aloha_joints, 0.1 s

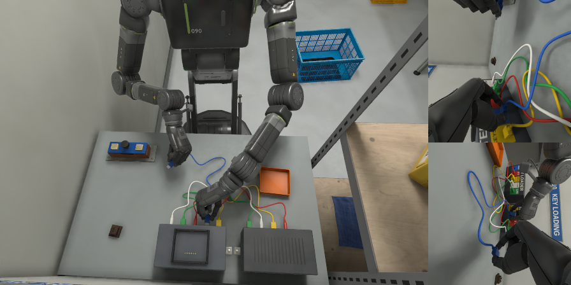R joints 16 24 -40 122 -6 -75 -13, 449 -135 78, 50 -46 -73, 68 73 0, 5, tips 13 31 125, 16 58 126, 6 44 66, -10 42 58, -21 40 53. L joints 50 9 -47 61 63 -43 -84, 640 -14 63, 66 -8 -74, 6 100 -5, 5, tips 13 -32 124, 16 -59 126, 7 -44 64, -10 -42 57, -21 -41 53. Torso joints 376. Base. Camera 802 29 901, -46 -2 -89, 0 100 -3
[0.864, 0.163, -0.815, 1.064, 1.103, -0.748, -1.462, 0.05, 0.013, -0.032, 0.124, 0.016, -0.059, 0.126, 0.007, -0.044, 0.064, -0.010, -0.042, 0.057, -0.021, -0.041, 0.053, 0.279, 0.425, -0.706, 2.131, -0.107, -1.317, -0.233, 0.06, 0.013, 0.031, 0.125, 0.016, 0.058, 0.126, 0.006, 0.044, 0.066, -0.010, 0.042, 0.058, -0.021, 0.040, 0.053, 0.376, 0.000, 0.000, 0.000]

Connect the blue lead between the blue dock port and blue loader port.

[0.857, 0.155, -0.819, 1.071, 1.034, -0.713, -1.393, 0.00, 0.014, -0.039, 0.123, 0.017, -0.052, 0.123, 0.007, -0.044, 0.065, -0.010, -0.042, 0.057, -0.021, -0.041, 0.053, 0.282, 0.425, -0.709, 2.130, -0.109, -1.323, -0.237, 0.00, 0.014, 0.040, 0.123, 0.017, 0.051, 0.124, 0.006, 0.044, 0.066, -0.010, 0.042, 0.058, -0.021, 0.040, 0.054, 0.376, 0.000, 0.000, 0.000]
